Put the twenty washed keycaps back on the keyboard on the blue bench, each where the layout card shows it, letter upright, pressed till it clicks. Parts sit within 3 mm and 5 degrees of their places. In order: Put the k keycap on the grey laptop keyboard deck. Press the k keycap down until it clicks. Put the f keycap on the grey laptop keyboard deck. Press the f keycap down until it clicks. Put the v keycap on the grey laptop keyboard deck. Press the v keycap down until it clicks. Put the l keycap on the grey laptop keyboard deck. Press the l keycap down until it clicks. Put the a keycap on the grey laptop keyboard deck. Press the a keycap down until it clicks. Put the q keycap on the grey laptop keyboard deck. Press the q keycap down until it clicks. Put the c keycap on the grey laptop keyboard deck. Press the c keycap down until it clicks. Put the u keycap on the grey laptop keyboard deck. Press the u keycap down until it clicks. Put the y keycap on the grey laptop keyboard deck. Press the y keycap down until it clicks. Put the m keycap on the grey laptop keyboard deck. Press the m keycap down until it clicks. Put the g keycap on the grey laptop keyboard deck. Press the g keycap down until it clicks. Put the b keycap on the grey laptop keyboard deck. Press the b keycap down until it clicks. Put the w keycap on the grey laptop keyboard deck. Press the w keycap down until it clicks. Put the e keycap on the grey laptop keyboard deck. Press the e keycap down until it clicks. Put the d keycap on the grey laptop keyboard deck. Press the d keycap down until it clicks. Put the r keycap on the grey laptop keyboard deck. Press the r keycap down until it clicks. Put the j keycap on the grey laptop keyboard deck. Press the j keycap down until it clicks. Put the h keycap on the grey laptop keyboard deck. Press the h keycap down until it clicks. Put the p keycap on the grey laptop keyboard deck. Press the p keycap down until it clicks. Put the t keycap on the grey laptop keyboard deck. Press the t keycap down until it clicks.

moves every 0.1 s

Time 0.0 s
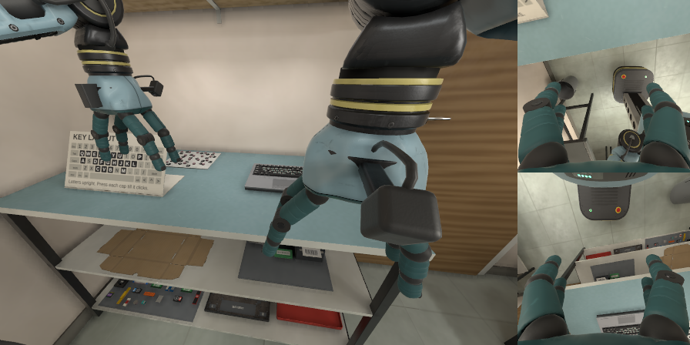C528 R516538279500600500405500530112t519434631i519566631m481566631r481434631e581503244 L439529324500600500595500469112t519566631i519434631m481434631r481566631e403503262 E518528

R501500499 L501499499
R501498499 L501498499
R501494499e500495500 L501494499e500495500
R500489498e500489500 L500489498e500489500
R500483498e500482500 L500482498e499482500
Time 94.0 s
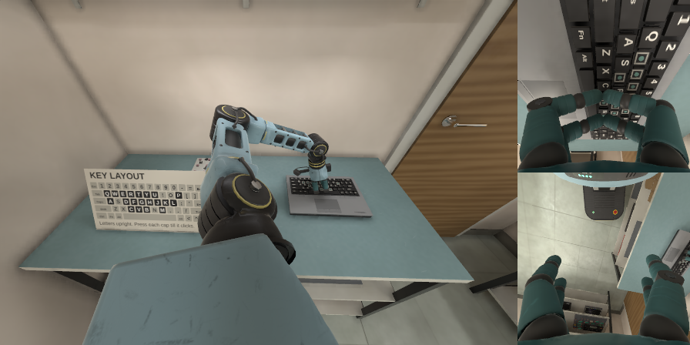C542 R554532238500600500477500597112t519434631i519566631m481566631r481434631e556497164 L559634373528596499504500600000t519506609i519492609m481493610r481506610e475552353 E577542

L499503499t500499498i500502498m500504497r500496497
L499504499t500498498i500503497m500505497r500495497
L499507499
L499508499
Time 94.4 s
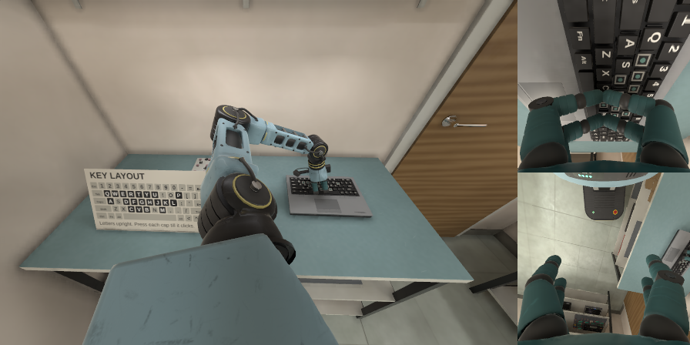C542 R554532238500600500477500597112t519434631i519566631m481566631r481434631e556497165 L559635373528596499504500600000t519505609i519493609m481494610r481506610e476553353 E577542

L499508499t500496498i500506497m500508494r500492494
Lt500494496i500510493m500512490r500488490
Lt500493496i500511493m500513489r500487489
hold
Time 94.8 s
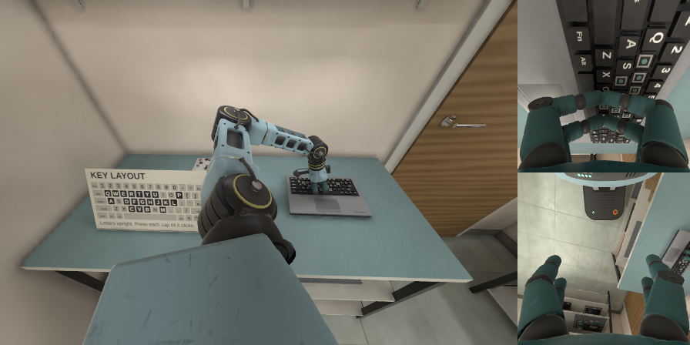C542 R554532239500600500477500597112t519434631i519566631m481566631r481434631e556497165 L559636374527596499504500600000t519504606i519493606m481495609r481505610e477553354 E577542

hold
L499496499
L498487499t500494497r500488490
L494479500500498499500t500498498i500506496m500508493r500493493
L486475501500495499500t500505500i500499499m500499497r500502497
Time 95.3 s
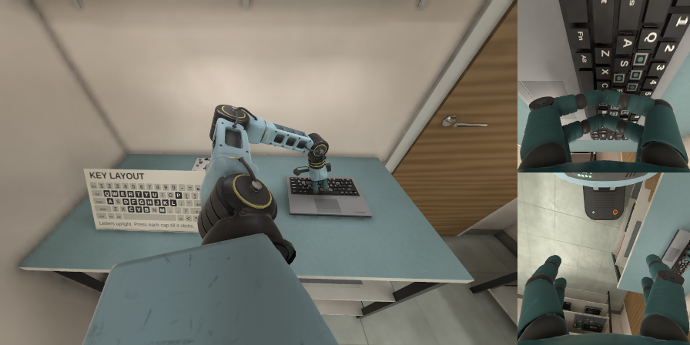C542 R554532238500600499477500597112t519434631i519566631m481566631r481434631e556497164 L558632373527596499503500600000t519504608i519493608m481495609r481505610e474552352 E577542

L472479504500490500500t500510501i500493501m500492499r500508499
L457485509500485500500m500492500r500508500
L441492513500480500500m500493501e457479484
L430496516500476500500i500497501
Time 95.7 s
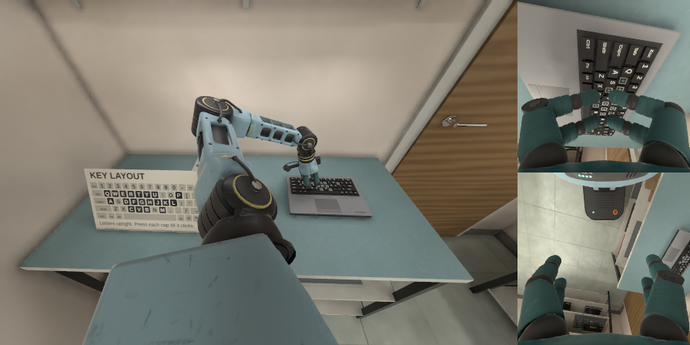C542 R554532238500600500477500597112t519434631i519566631m481566631r481434631e556497165 L545627376528596504487499599010t519513609i519487609m481488609r481512609e463545349 E577542

L424499517499473500500
L422499517499472500500
L421499517499473500500e462479470
L421499517500473501500e465482469
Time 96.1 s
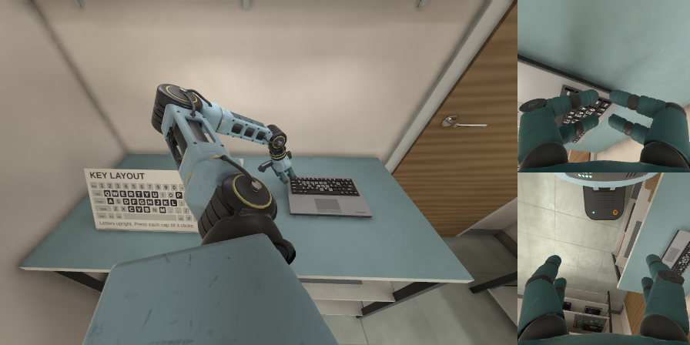C542 R554532238500600500477500597112t519434631i519566631m481566631r481434631e556497165 L519626383525596512455500589012t519514609i519486609m481486609r481514609e448536339 E577542

L420500516500473501500e470486470
L420500516500472501500e474487471
L419499516500472500500e477491472
L419499516500473500500e480494474
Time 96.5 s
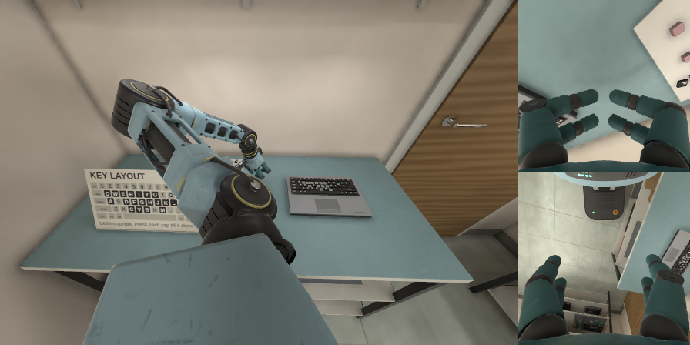C542 R554532238500600500477500597112t519434631i519566631m481566631r481434631e556497165 L494627388520596519431500573012t519514609i519486609m481486609r481514609e438532329 E577542

L419499515500473501500e483497477
L419499515500473501500e486499480
L419500515500472501500e490500485
L419500514500472501500e498494494
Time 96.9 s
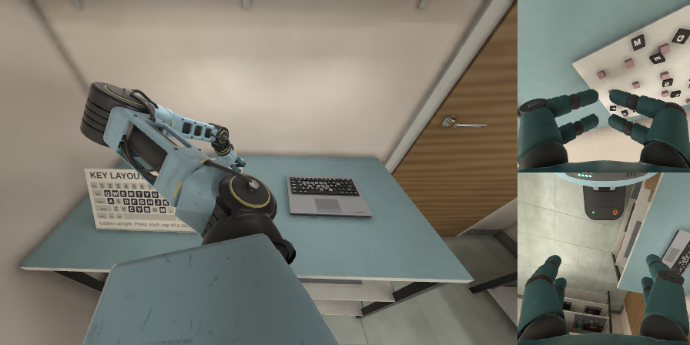C542 R554532238500600500477500597112t519434631i519566631m481566631r481434631e556497165 L462627394512596525409501542012t519514609i519486609m481486609r481514609e432532321 E577542

L419500514500472501500e502495500
L419501514500473501500
L427505513500475501500
L437508511501479501500
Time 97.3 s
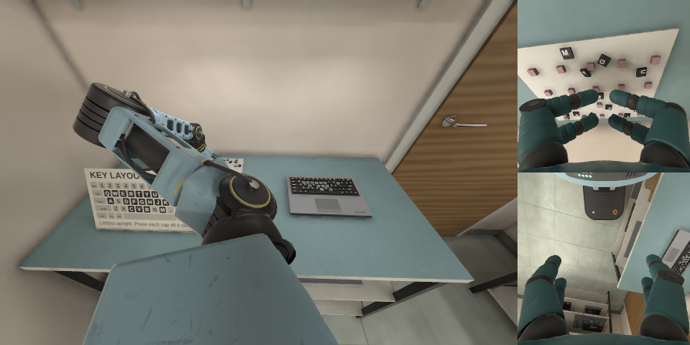C542 R554532238500600500477500597112t519434631i519566631m481566631r481434631e556497165 L434627399504596527401501510012t519514609i519486609m481486609r481514609e432532320 E577542

L455511507501485501500
L471511504501490501500
L486510502
L495509501500498501500
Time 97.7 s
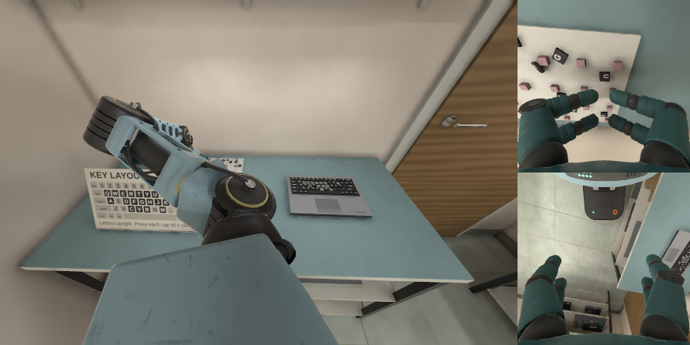C542 R554532238500600500477500597112t519434631i519566631m481566631r481434631e557497164 L421631401500596528400501496012t519514609i519486609m481486609r481514609e431538322 E577542

hold
hold
L501500499
hold
